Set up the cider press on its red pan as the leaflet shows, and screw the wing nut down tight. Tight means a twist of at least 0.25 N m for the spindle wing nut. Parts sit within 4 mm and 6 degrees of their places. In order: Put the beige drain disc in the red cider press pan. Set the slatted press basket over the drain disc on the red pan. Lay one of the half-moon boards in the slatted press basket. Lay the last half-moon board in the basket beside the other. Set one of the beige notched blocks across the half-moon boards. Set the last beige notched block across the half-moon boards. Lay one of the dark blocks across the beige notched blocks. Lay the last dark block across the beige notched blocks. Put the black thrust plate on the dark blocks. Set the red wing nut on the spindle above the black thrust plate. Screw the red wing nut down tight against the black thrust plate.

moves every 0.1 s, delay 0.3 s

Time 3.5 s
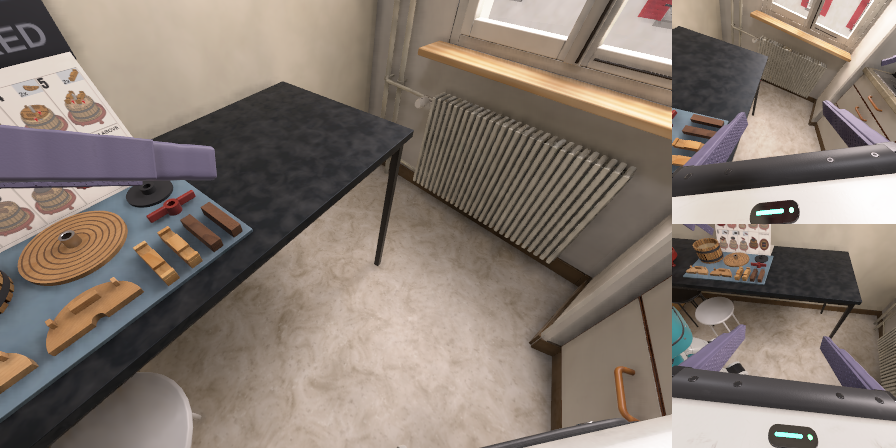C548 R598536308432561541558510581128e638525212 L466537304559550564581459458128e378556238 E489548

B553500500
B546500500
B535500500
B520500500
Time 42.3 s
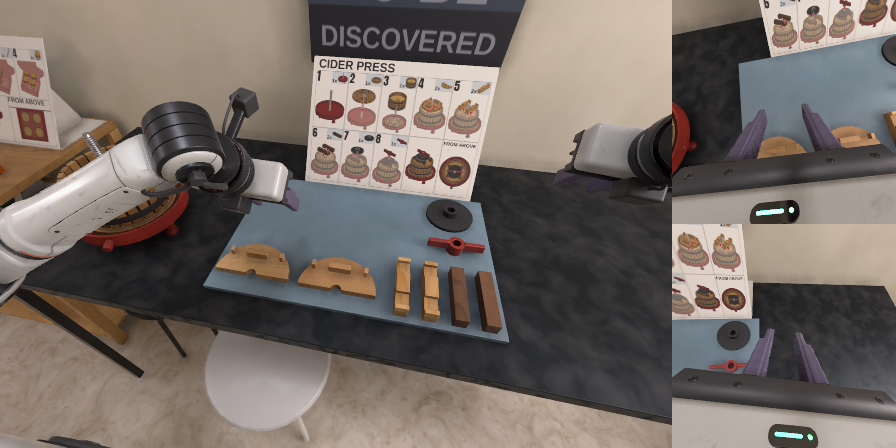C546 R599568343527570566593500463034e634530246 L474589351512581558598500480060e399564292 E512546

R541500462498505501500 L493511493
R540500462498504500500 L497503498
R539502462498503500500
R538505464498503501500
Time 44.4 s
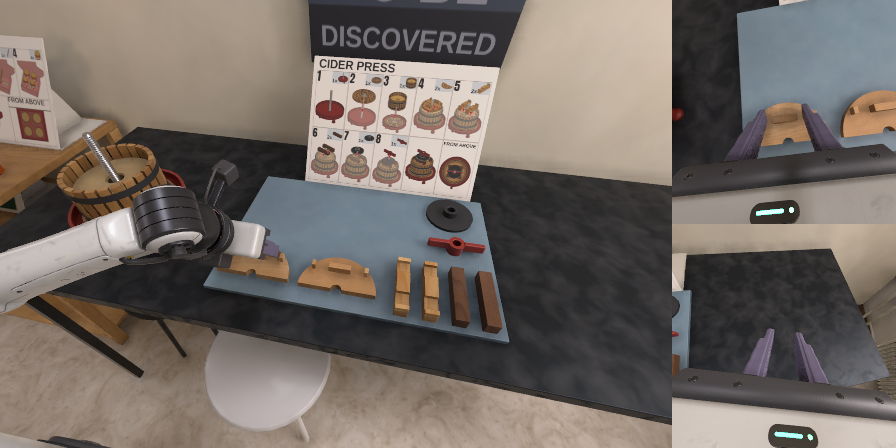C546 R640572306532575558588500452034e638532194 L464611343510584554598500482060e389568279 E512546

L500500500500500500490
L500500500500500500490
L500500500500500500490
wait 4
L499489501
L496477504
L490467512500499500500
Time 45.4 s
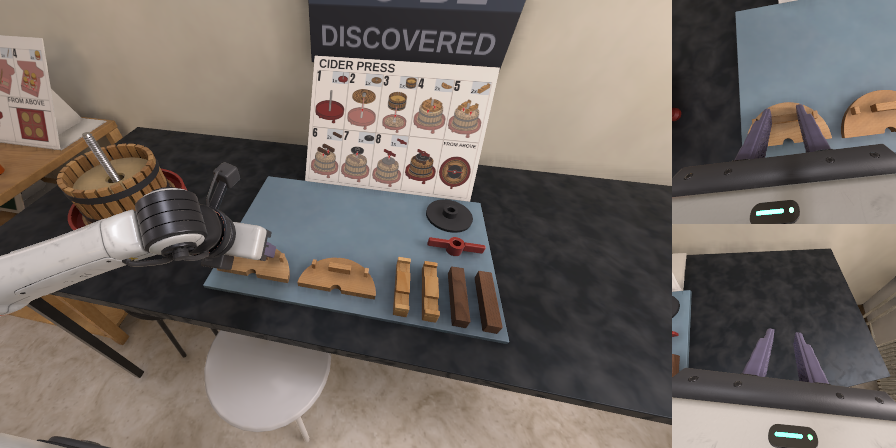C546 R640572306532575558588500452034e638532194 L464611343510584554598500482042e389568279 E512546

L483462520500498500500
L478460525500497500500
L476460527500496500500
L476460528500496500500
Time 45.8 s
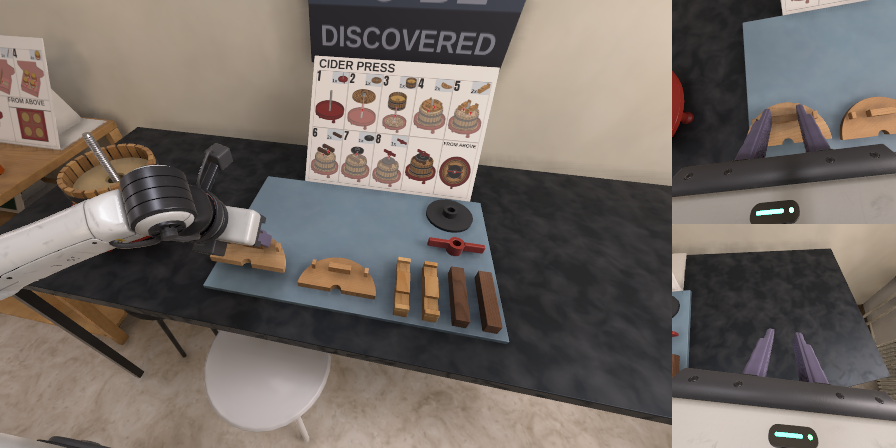C546 R640572306532575558588500452034e638532194 L462603346509584554598500483042e389564281 E512546

L476460528500496500500
L476461528501495500500
L475463528501495500500
L474465530500495500500
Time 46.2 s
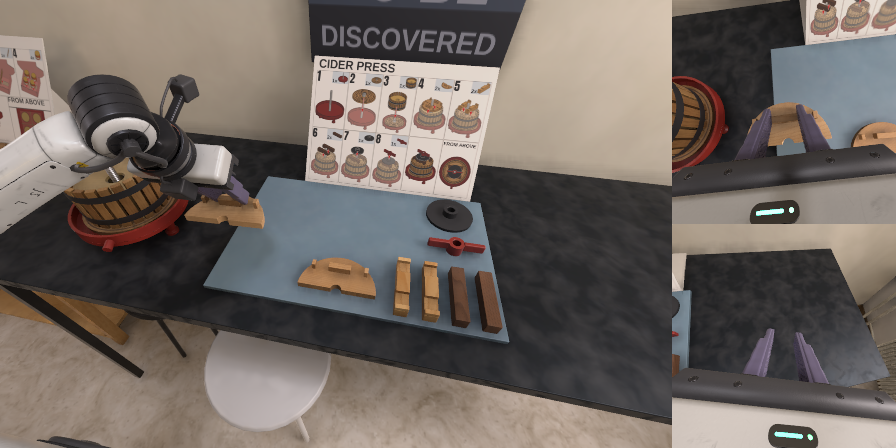C546 R640572306532575559588500452034e638532194 L452585357507584554599500488042e388557284 E512546

L473467532500496500500
L471471534501496501500
L469477535501495501500
L467488537501495501500
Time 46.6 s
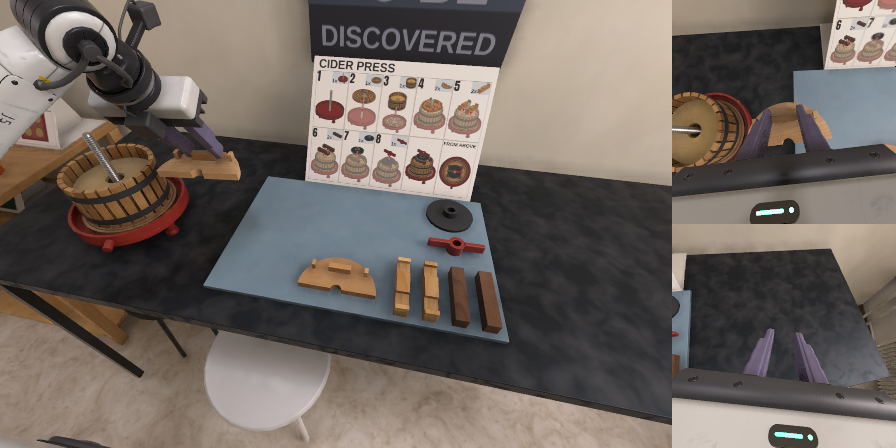C546 R640572306532575558588500452034e638532194 L442571368504584554600499494042e391551290 E512546

L465500538501495500500
L461510533502495500500
L457517524502496501500
L452519512501496501500
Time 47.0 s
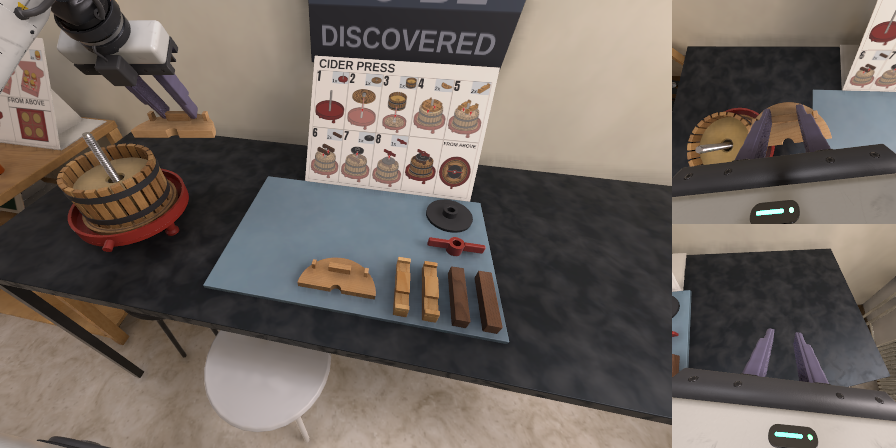C546 R640572306532575558588500452034e638532194 L429559382500585553600499500042e395545296 E512546

L450519501501495501500
L450517491501496501500
L453515486500497500500
L462511487
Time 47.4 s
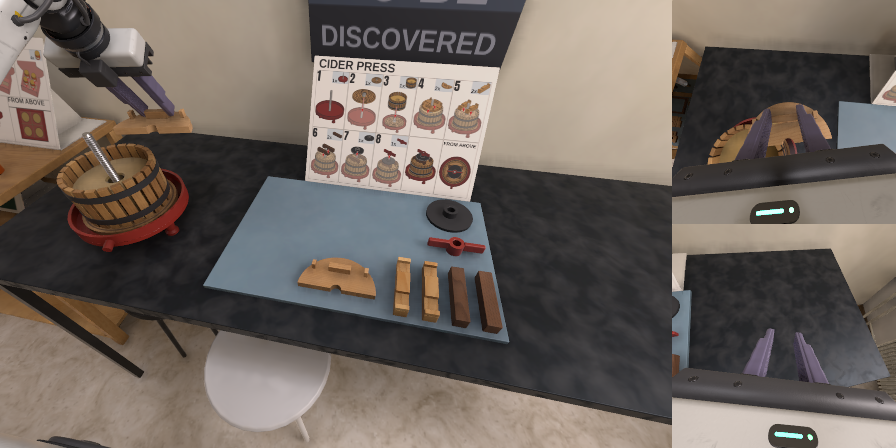C546 R640572306532575559588500452034e638532194 L411564394497584554600500506042e394544295 E512546

L474507489
L487503494
L496501498
hold
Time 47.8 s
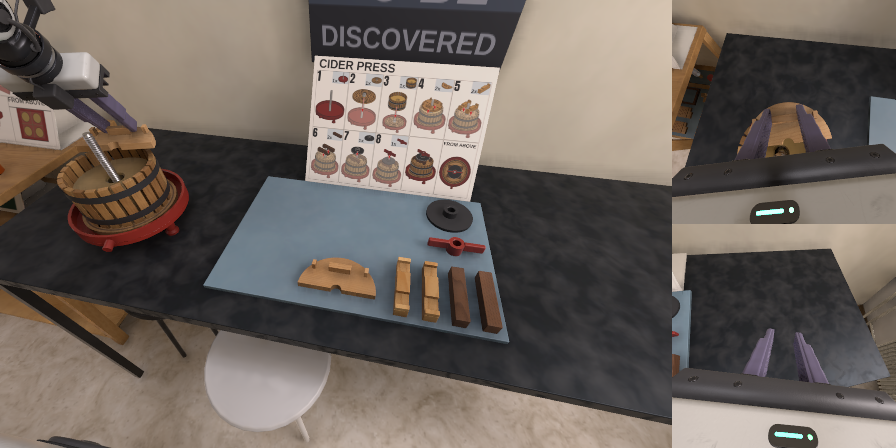C546 R640572306532575559588500452034e638532194 L390571390494584554599499512042e385546285 E512546

hold
L501502494499500501500
L502505490
L502506491499500500500
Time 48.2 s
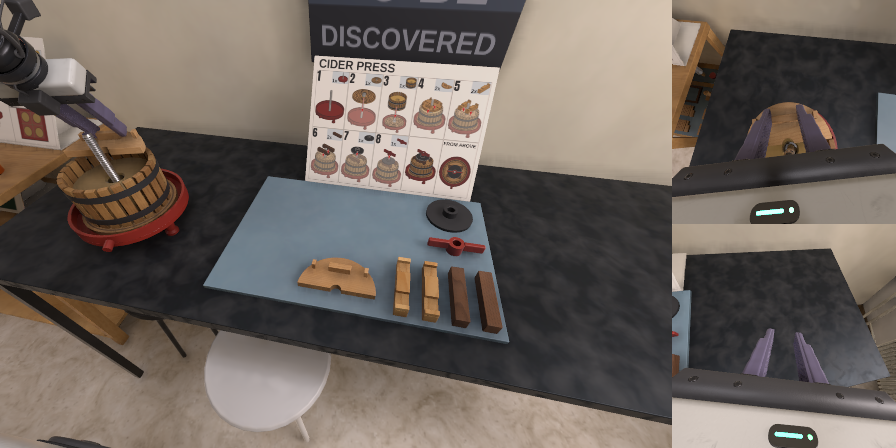C546 R640572306532575558588500452034e638532194 L385573388494584554599500512042e383545283 E512546

L501507495
L500509498
L500511499
L500514500
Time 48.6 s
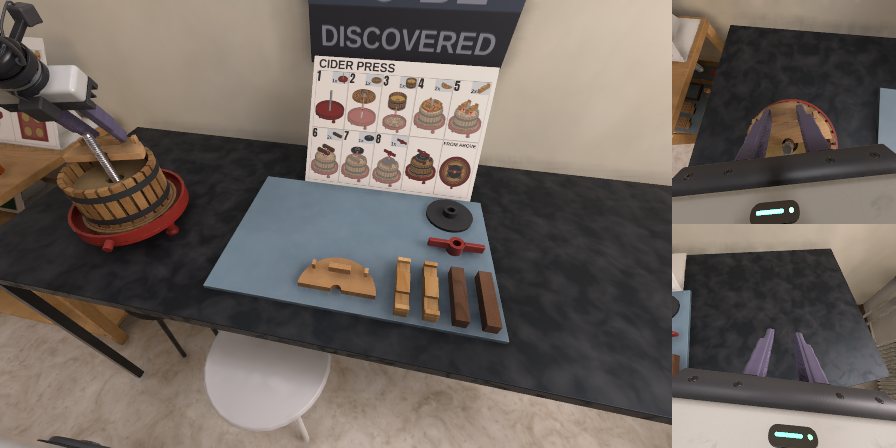C546 R640572306532575559588500452034e638532194 L386574385493584553599501512042e381546280 E512546

L500518500
L500515500
L500510499
L500504500
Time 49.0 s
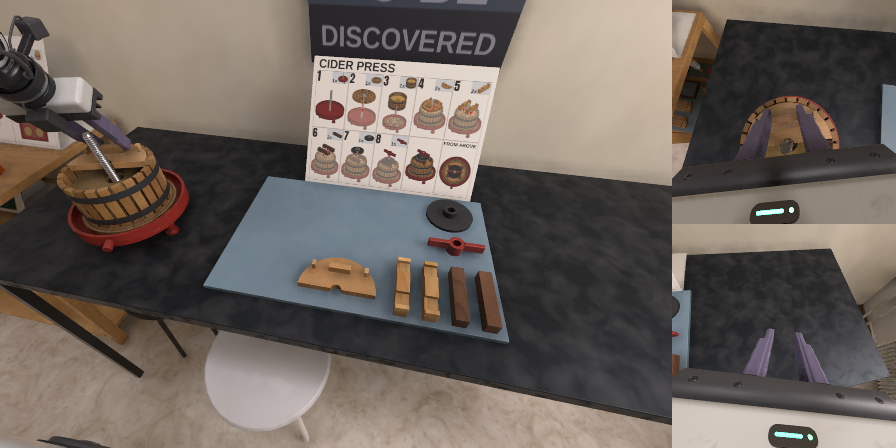C546 R640572306532575559588500452034e638532194 L386580384493585553599500512042e381547279 E512546

hold
L500502500
hold
L500503500499500500516
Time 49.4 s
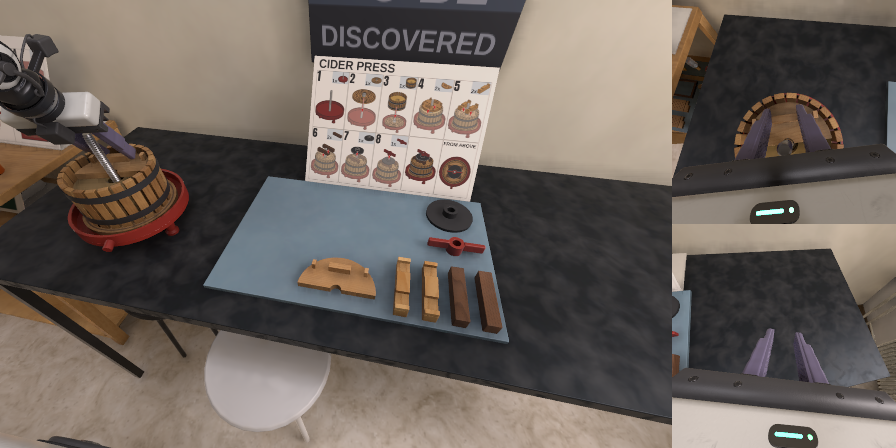C546 R640572306532575559588500452034e638532194 L386584385493584553599500512042e380548277 E512546

L500502500
hold
hold
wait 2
L500488500
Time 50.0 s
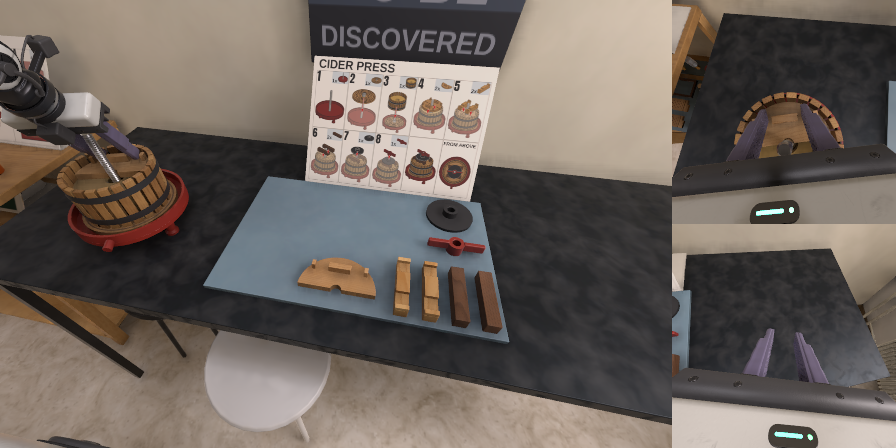C546 R640572306532575558588500452034e638532194 L386584384493585553599500512058e380548277 E512546

L501475500
L504462498
L509454496
L520455491499500500500
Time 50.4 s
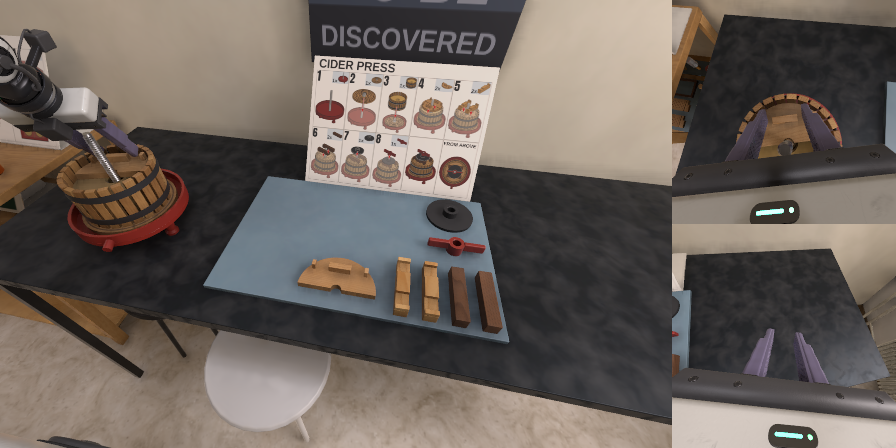C546 R640572306532575558588500452034e638532194 L386581384493585553599500512058e380548278 E512546

L532462486498501500503
L540471483496502500500
L546479480493503499500
L552486477492504499500
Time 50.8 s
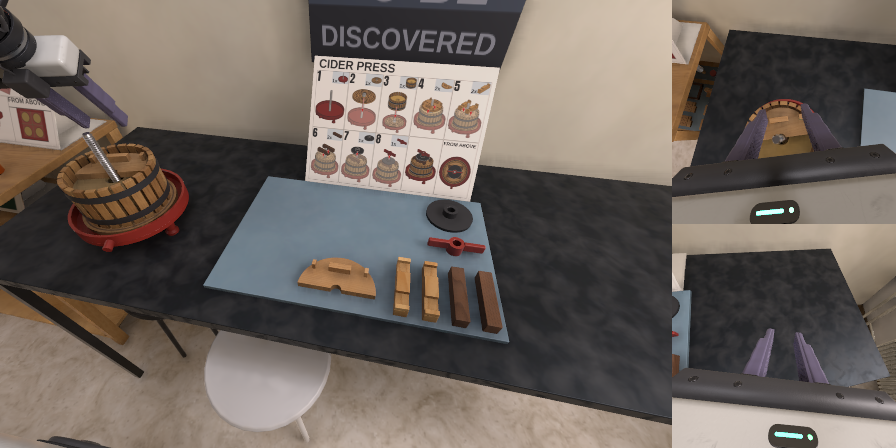C546 R640572306532575558588500452034e638532194 L393562382494585552599500512058e383543283 E512546

L558492474491505499500e513487515
L561501472491505500500e509480511
L561508472491505500500e508479510
Re500501500 L560515472490505499500e510481510
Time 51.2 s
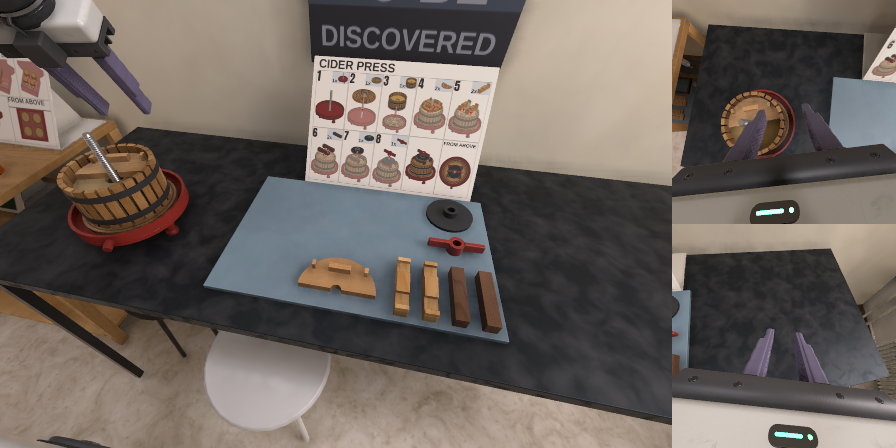C546 R640572306532575558588500452034e638532194 L414554373497590544600500507061e388540290 E512546

Re500502500 L559521473490505499500e512481510
L557526473491505499500e517487513
L556529474491505499500e520495515
L555532474490505500500e524499517
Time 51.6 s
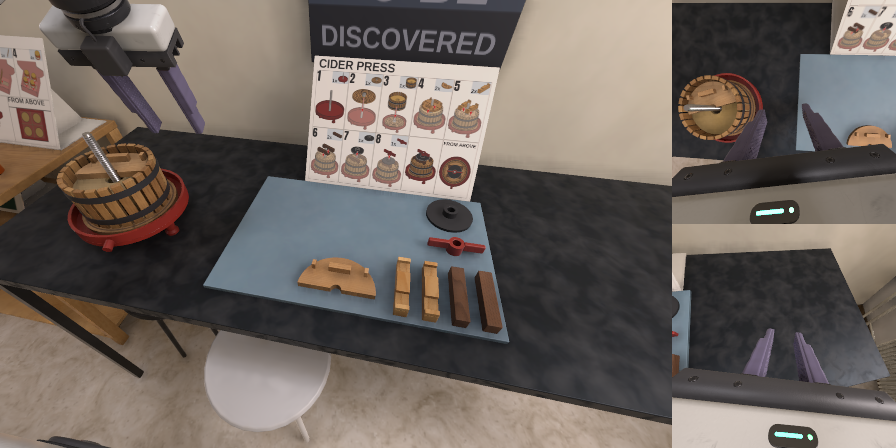C546 R640572306532575558588500452034e638532194 L440557361499595532600501500061e393532294 E512546

L554534475490504500500e528502518
L553535475491504500500e531508518
L551534476491505500500e534514518
L550534476491505500500e536516516
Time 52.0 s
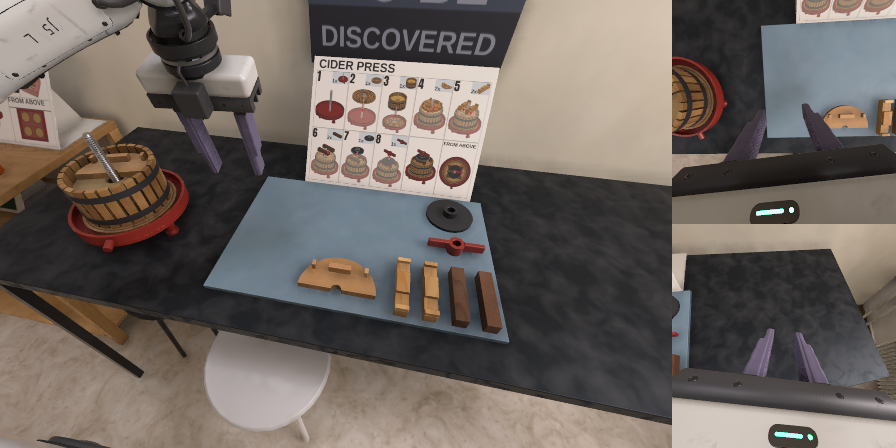C546 R640572306532574559588500452034e638533195 L462569352500598521600501493061e401528301 E512546

L549535477492504500500
L546535479494503501500
L540532482496503500500
L529527486
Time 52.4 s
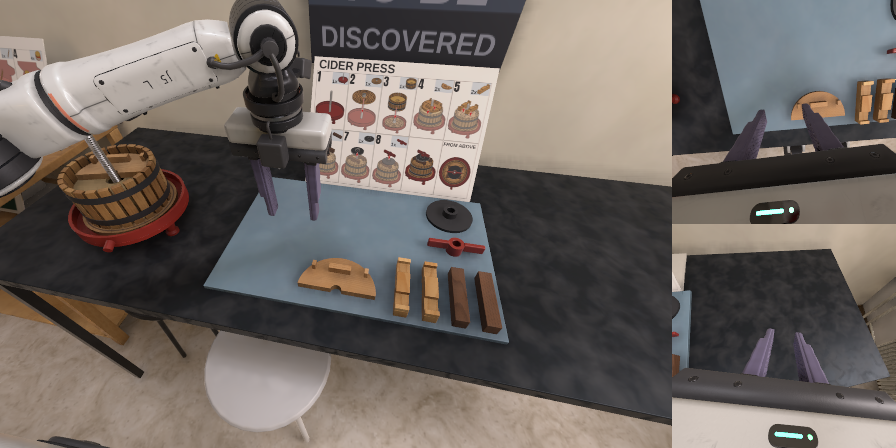C546 R640572306532575558588500452034e638533194 L487586340500600505599500486061e416533309 E512546

L518521492
L509512496
L503504499500500500500
hold
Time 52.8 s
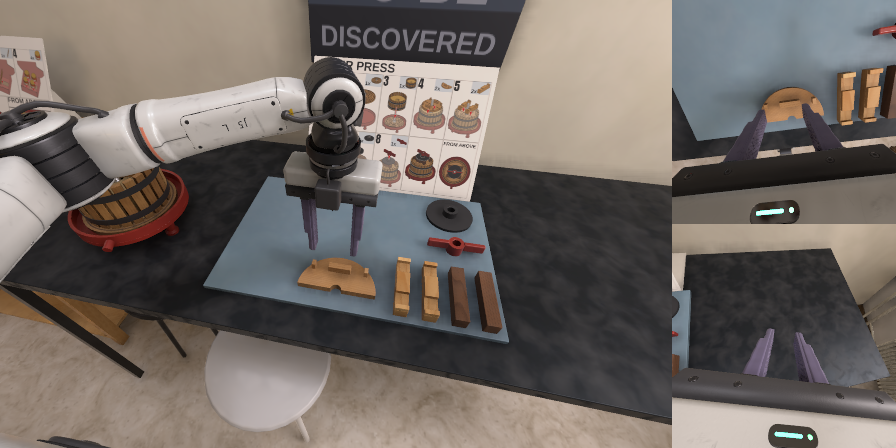C546 R640572306532575558588500452034e638533194 L503599333500600500598500483061e430540313 E512546

hold
L500509500
L500518500
L500523500
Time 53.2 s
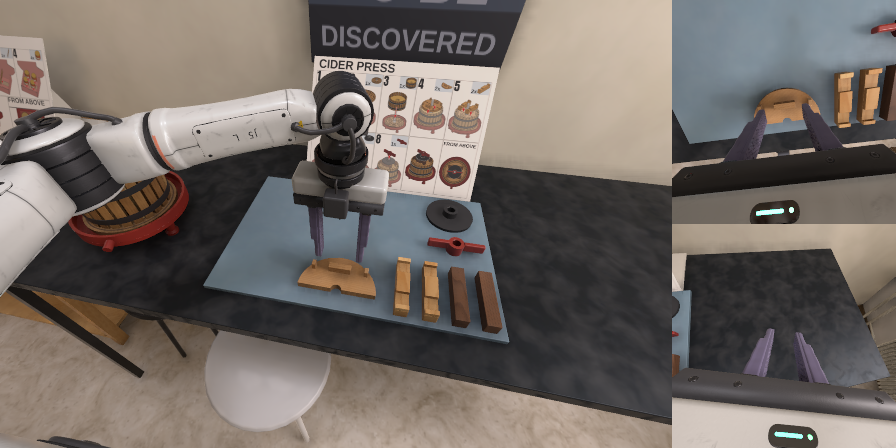C546 R640572306532575559588500452034e638533194 L504601333500600500598500483061e432541313 E512546

L500521500
L501517500
L500512500500500500460
L500506500500500500460
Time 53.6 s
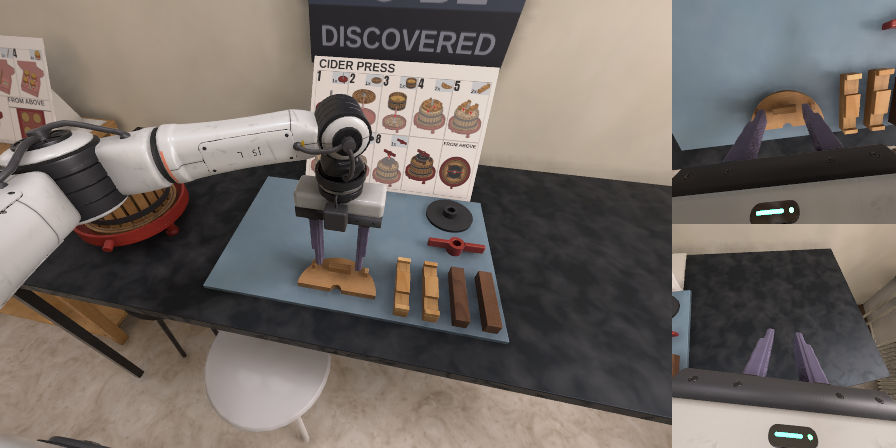C546 R640572306532575558588500452034e638533194 L504609333500600500598500483061e432544313 E512546

L500502501500500500460
hold
L500500500500500500460
L500500499500500500490
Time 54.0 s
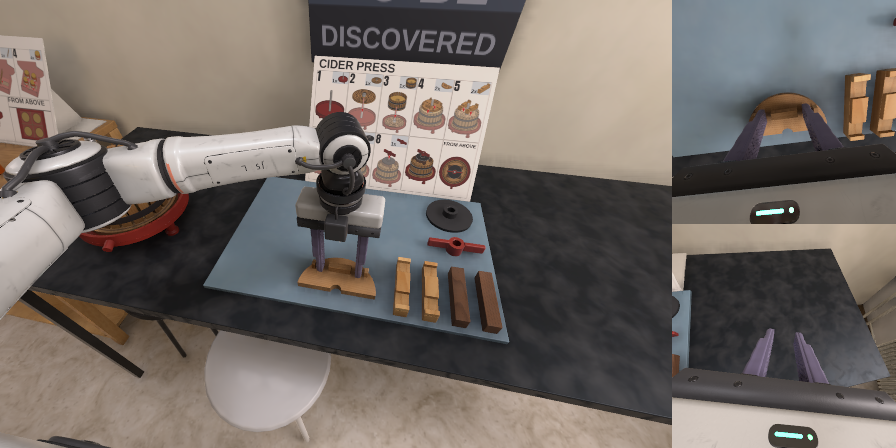C546 R640572306532575558588500452034e638533194 L504613333500600500598500483061e432547312 E512546

L500500500500500500490
L500500500500500500490
hold
hold
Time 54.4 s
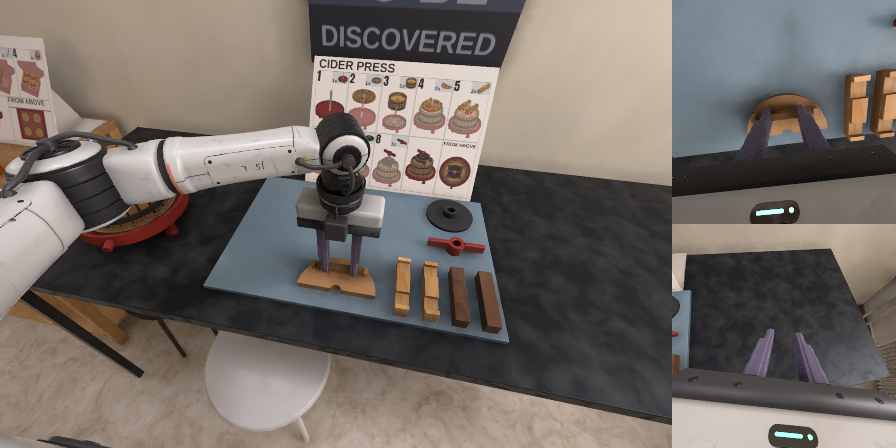C546 R640572306532575558588500452034e638533194 L504613333500600500598500483042e432547312 E512546

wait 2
L497489501
L492478502500502500500
L477474506500509500500
L461477510500518500500
L457479511500526500500
L460482510499530500500
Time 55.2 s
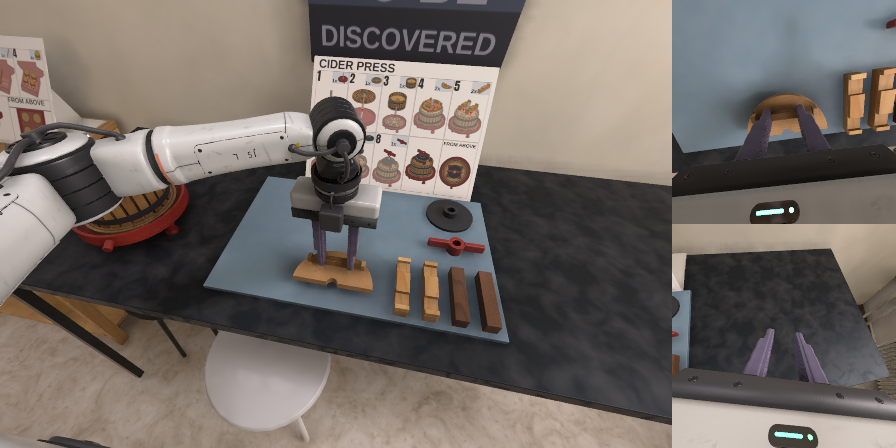C546 R640572306532575559588500452034e638533194 L502607334500600500598500479042e431545312 E512546

L462484510499532501500
L462484510500533501500
L461484510500533500500
L461484510500532500500
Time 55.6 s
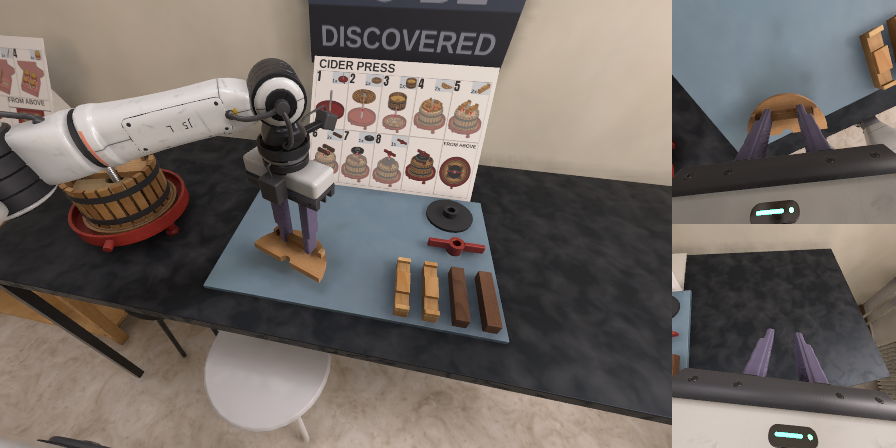C546 R640572306532575559588500452034e638533194 L484598338501600500582499443042e416540309 E512546

L461484510500532500500
L462484510500533501500
L462484510500533501500
L462484510500533501500
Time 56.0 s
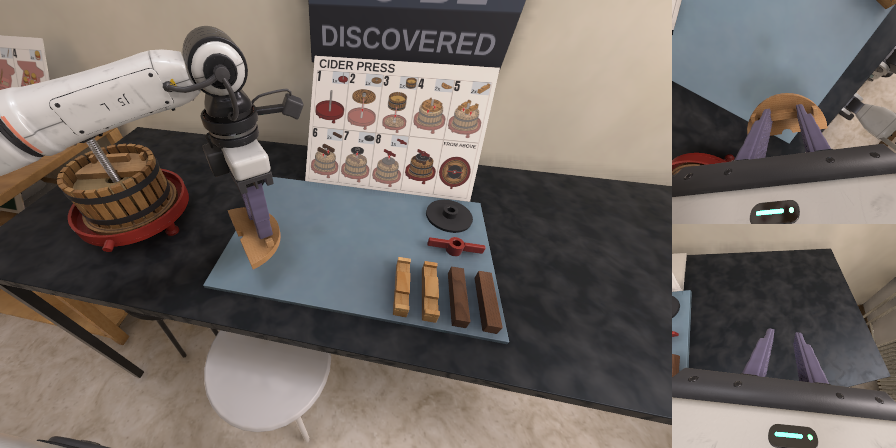C546 R640572306532575559588500452034e638533194 L467591342501600500545500411042e404536303 E512546

L461484510500533500500
L461484510500533500500
L462484510500532500500
L462484510500532501500
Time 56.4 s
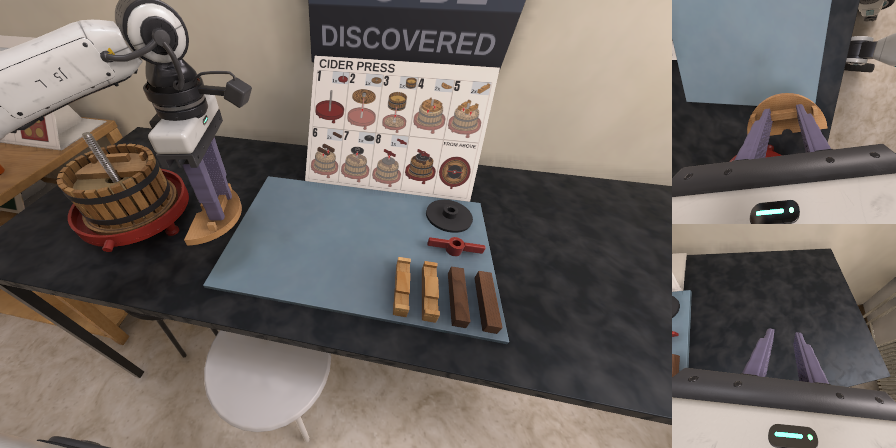C546 R640572306532575559588500452034e638533194 L450584346500600500497500400042e396534297 E512546

L461485510501533501500
L461486510501533501500
L460488509500533501500
L459491509500533501500
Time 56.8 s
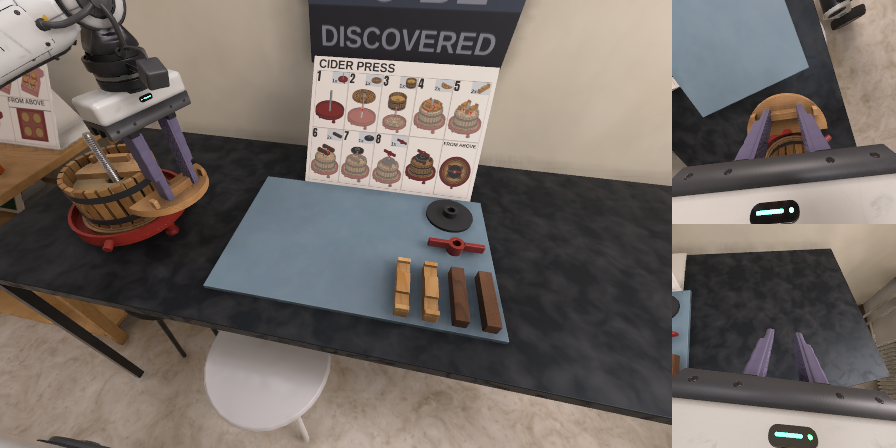C546 R640572306532575559588500452034e638533194 L432577350501600500450500413042e390531292 E512546

L459494509500533500500
L458497509500532500500
L454500509501529501500
L452503508501524501500
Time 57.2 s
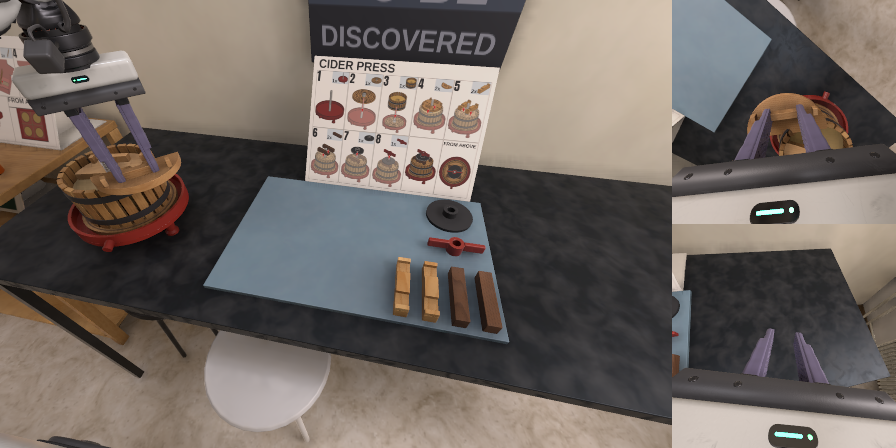C546 R640572306532575559588500452034e638533194 L415573354501600500415500448042e387530289 E512546

L459505506501515501500
L470505505
L484503503
hold
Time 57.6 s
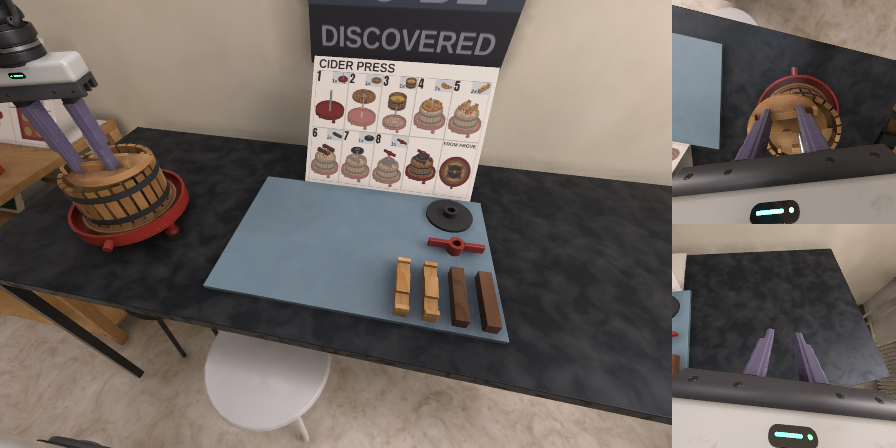C546 R640572306532575559588500452034e638533194 L395573357501600500401501485042e385529286 E512546

hold
hold
L500501505499501500500
L501502509498501500500
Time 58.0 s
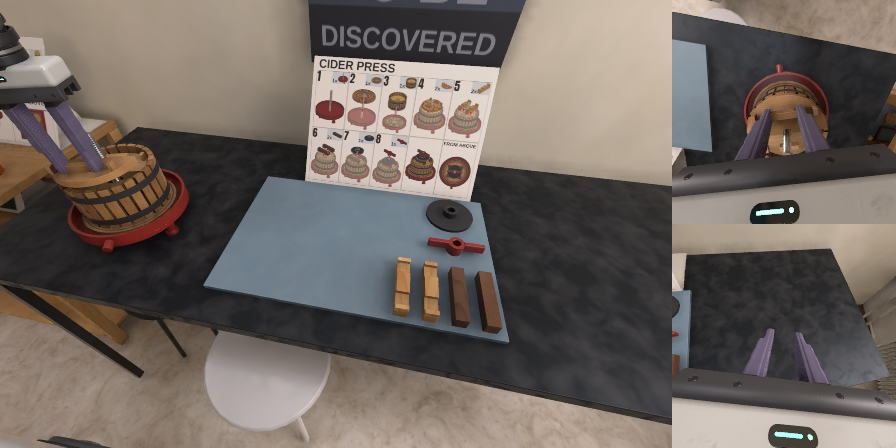C546 R640572306532575558588500452034e638533194 L389574358500600500401500487042e384529286 E512546

L502503508
L501504505
L499506502
L500507501
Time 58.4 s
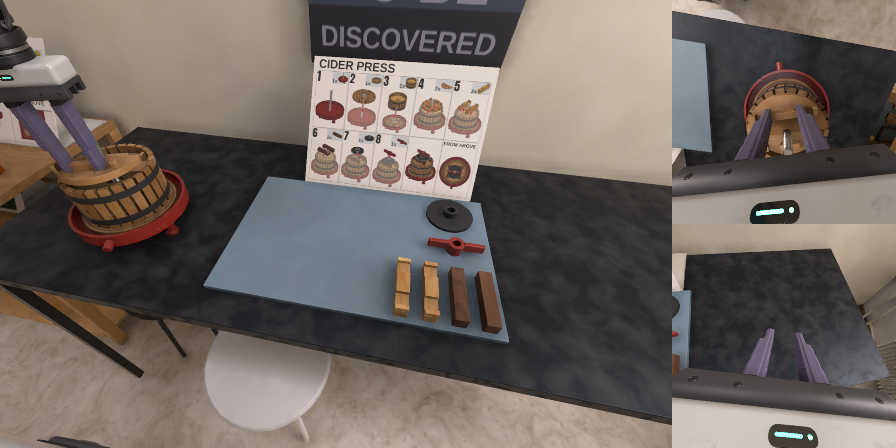C546 R640572306532575558588500452034e638533194 L389575360500600498401500488042e387529289 E512546

L500508500
L500510500
L500514500e498500499
L500516500e497502497
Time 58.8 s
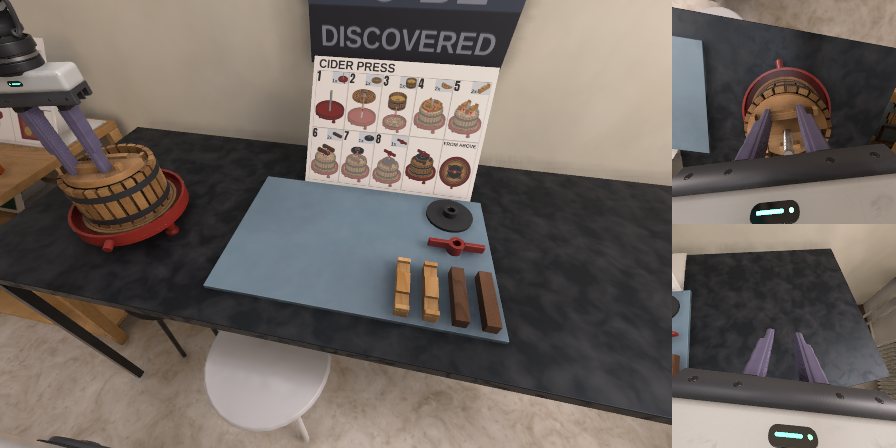C546 R640572306532575558588500452034e638533194 L389578361500600498401500488042e388530289 E512546

L500512500
L500508500
hold
hold
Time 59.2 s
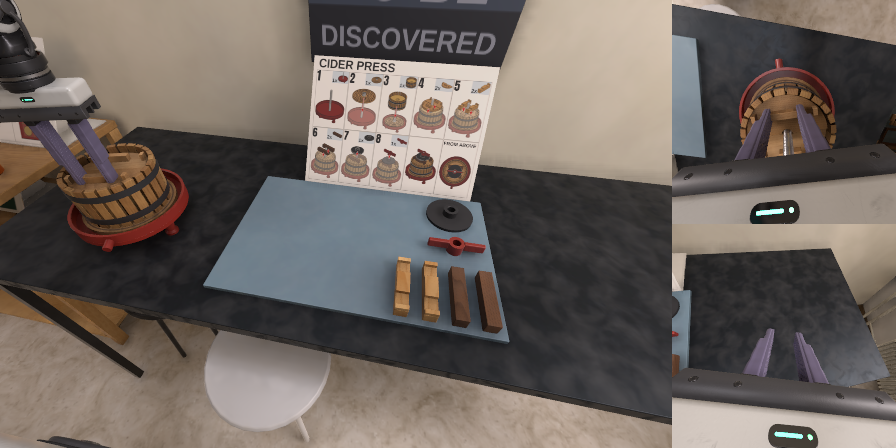C546 R640572306532575558588500452034e638533194 L389584361500600498401500488042e387530288 E512546

R500500500 L500500500500500500516
hold
hold
hold
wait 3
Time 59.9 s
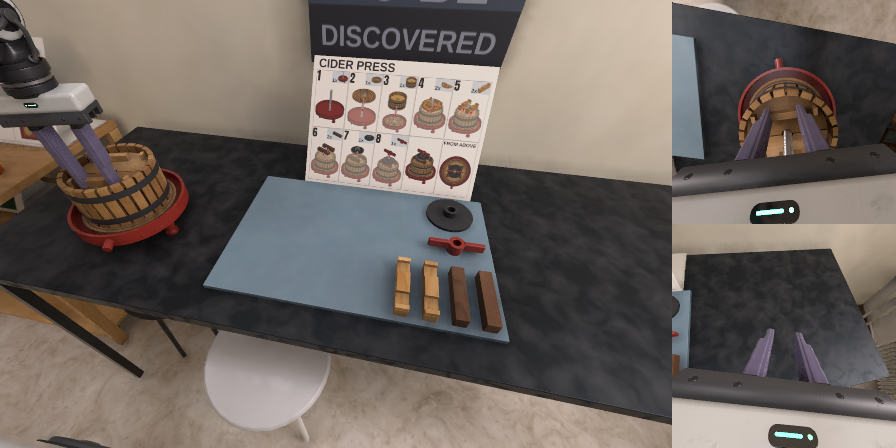C546 R640572306532575558588500452034e638533195 L389585361500600499401500488042e386531288 E512546

hold
L501488500
L504477499499499500480
L520476492499497500500
L536484486498493500500
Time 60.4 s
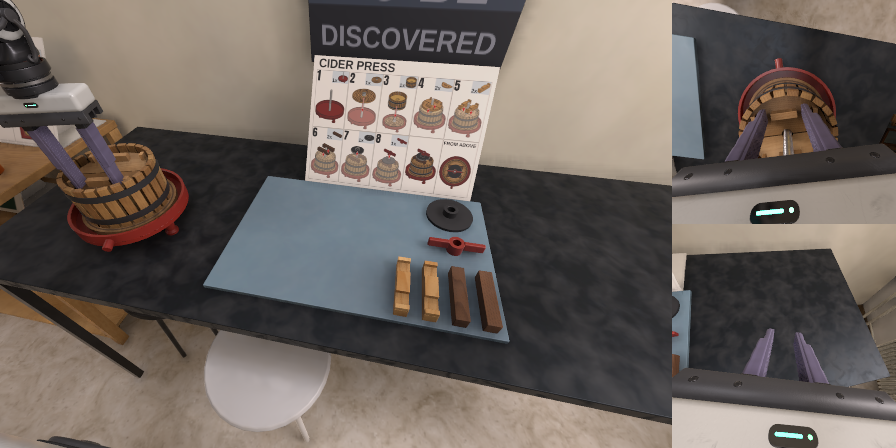C546 R640572306532575558588500452034e638533194 L389585361500600498401500488058e386531288 E512546

L545495482496484499500
L550504480495475498500
L550508479493470497500
L550508480493469496500
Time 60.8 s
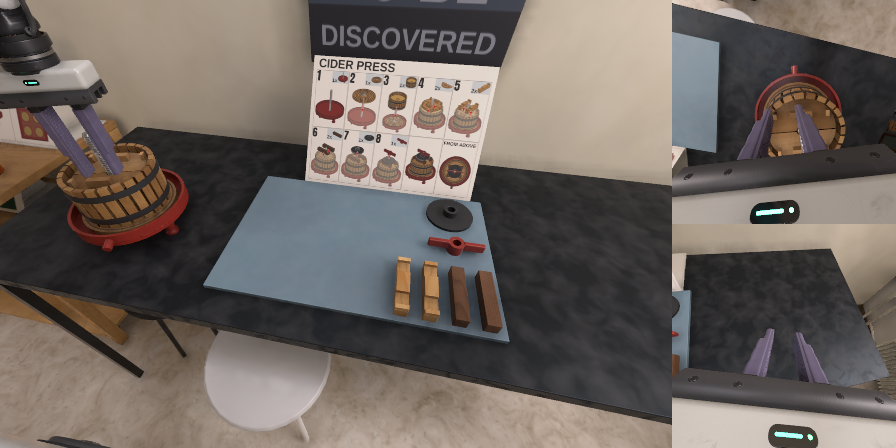C546 R640572306532575558588500452034e638533195 L400576357501600497402500480038e387529288 E512546

L551509481494468495500
L551508481494468495500
L551508481494468494500
L551508483495468493500e497504497
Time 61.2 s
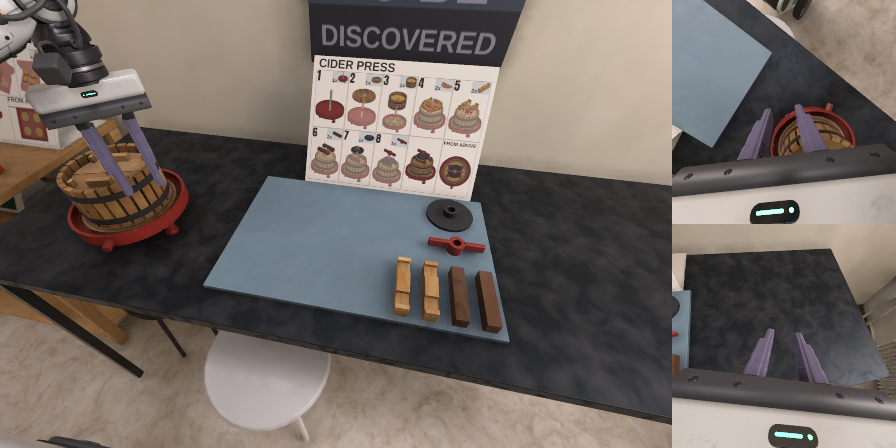C546 R640572306532575558588500452034e638533194 L422579349507599490420500440038e387531289 E512546

L551508483497468493500e496501496
L551508483497468492500
L551508484498468492500
L551507485499468492500
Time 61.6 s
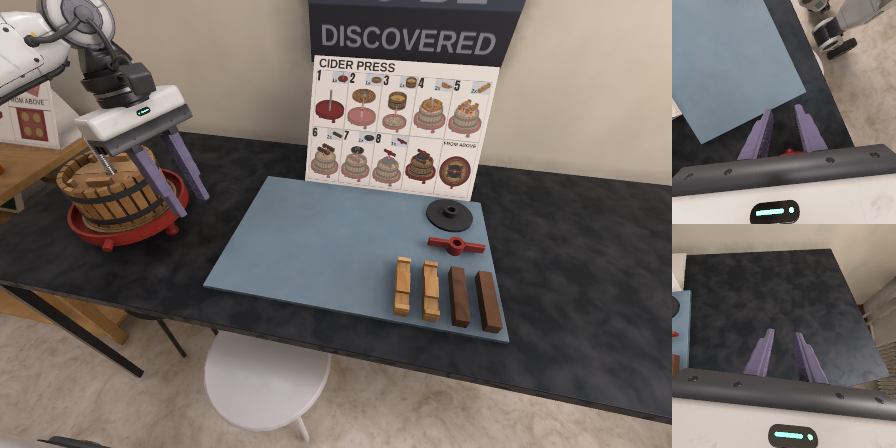C546 R640572306532575558588500452034e638533194 L444582342520597490457500410038e387534289 E512546

L551507485500468492500
L550508485500468492500
L549508485501468492500
L549508486502468492500
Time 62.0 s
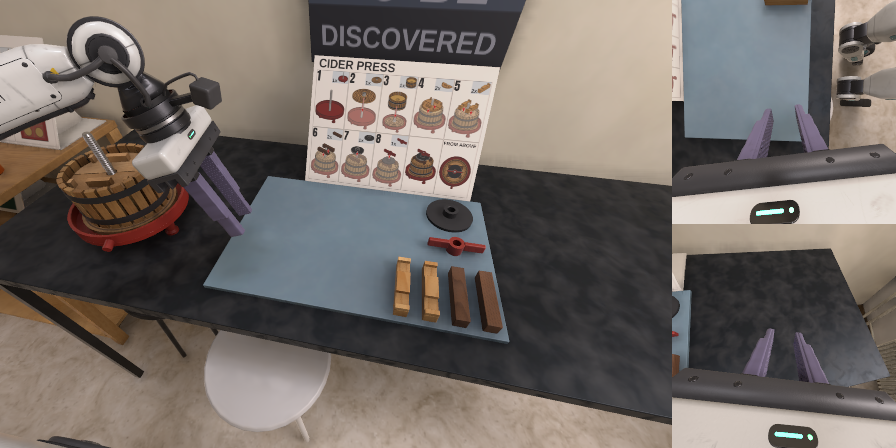C546 R640572306532575558588500452034e638533195 L466585336532595502504501400038e386535288 E512546

L548507486503468493500
L547507487504468494500
L547507487505468494500
L546507487505468494500e564510534
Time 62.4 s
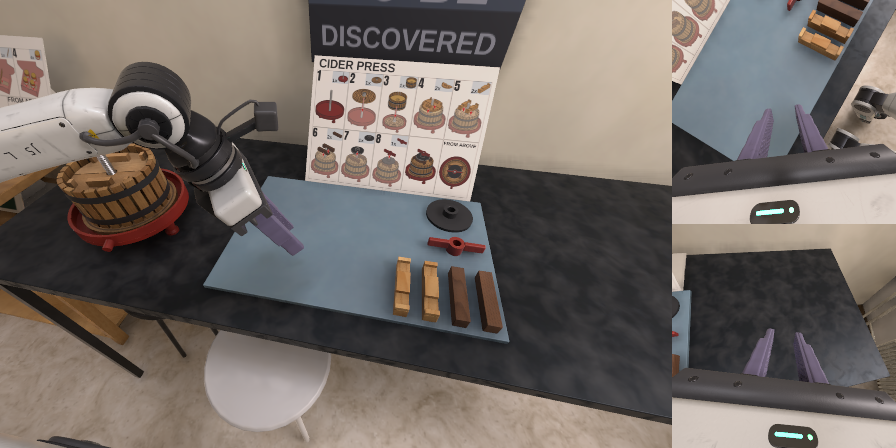C546 R640572306532575558588500452034e638533195 L487589330536591522550500414038e390538292 E512546

L545507487505468495500e578509531
L545507486506469496500e587511524
L546510484506474497500e589505513
L544512483504481498500e578492504
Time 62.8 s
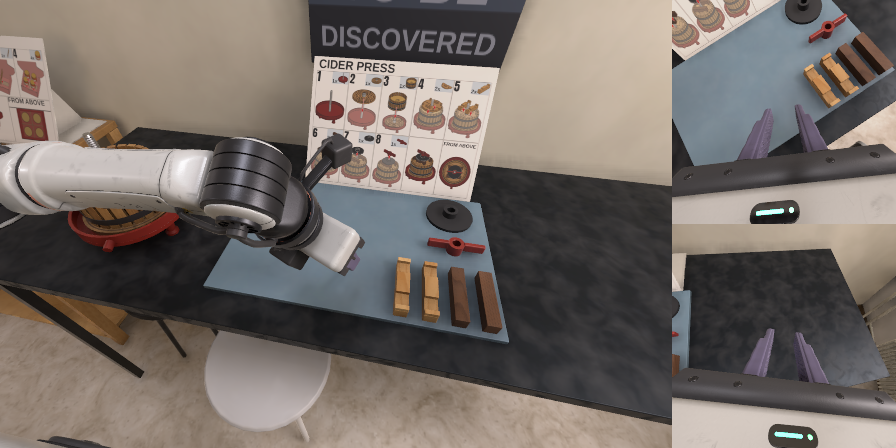C546 R640572306532575558588500452034e638533195 L508593324527586544585500447038e412542307 E512546

L535514487502489499500e555486499
L523515491501496499500e531495497
L511510495
L504504498
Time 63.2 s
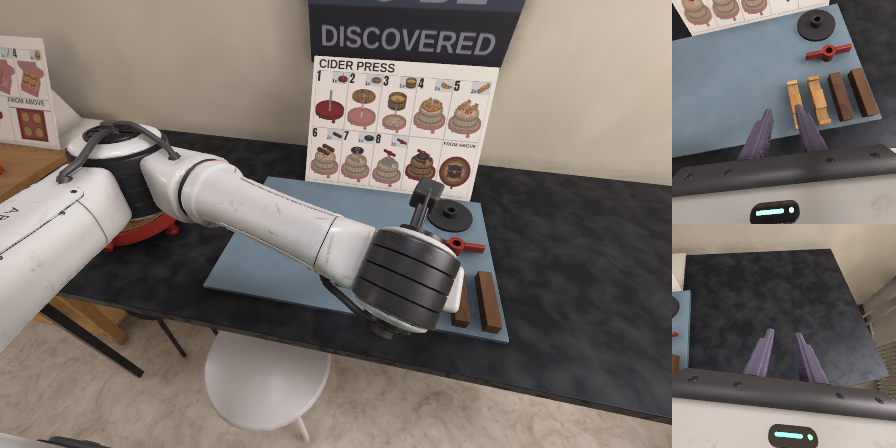C546 R640572306532575558588500452034e638533195 L527597318512581557598500479038e449543314 E512546

hold
L500500500
L500501501
L501509503
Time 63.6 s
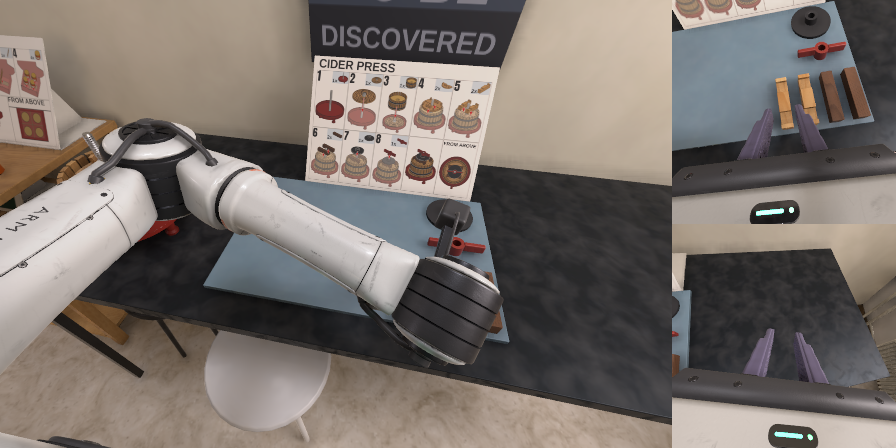C546 R640572306532575558588500452034e638533194 L532600317512581558598500481038e458542313 E512546

L502518506500499500500
L502522507500498500500
L502522507
L501518506
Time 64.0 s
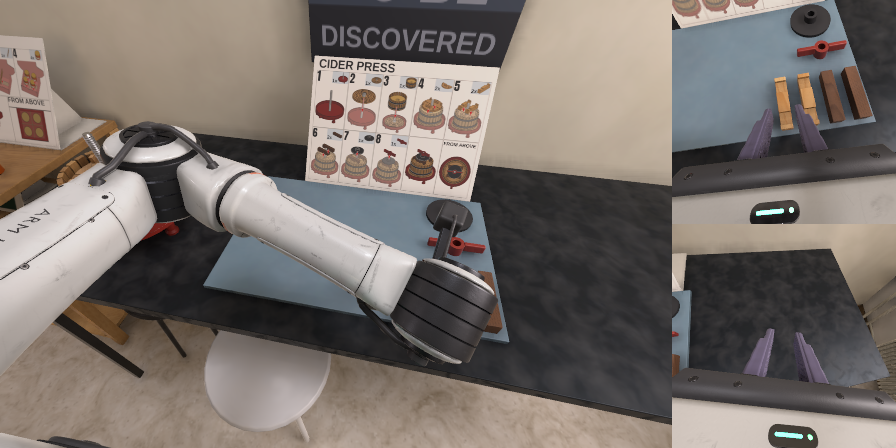C546 R640572306532575559588500452034e638533194 L532602317512581558598500480038e457543313 E512546

L500512504500500500462
L500506502
hold
hold
